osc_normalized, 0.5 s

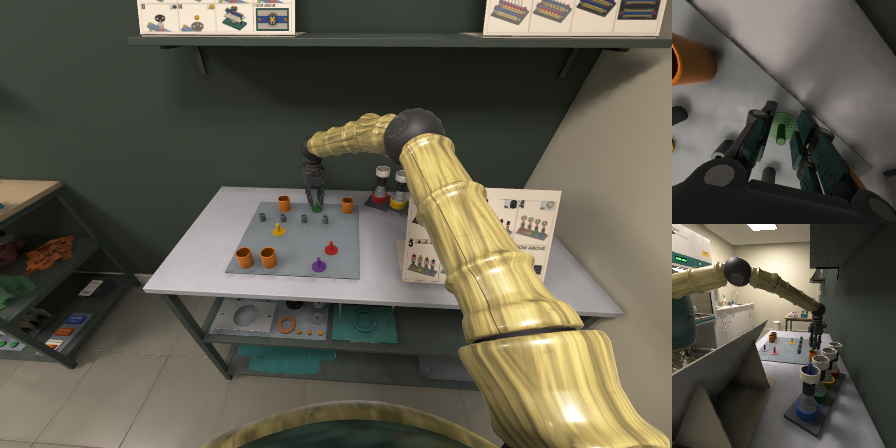R 997 -126 49, 0 0 -100, 15 -99 0, 30. Base. Head -13 40. Camera 133 -19 644, 75 -17 -64, -22 -98 0

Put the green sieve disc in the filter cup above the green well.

[-0.001, 0.001, -0.020, 0.000, 0.000, 0.000, 1.00, 0.000, 0.000, 0.000, 0.000, 0.000]
